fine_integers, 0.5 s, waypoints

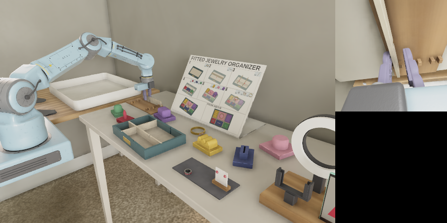R 716 174 33, 1 0 -100, -100 1 -1, 20. Camera -28 -949 481, 57 73 -37, 78 -63 -5
71607,17390,3333,-22060,22338,-140,2001

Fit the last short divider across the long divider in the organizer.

71517,17378,3068,-22076,22304,-143,2
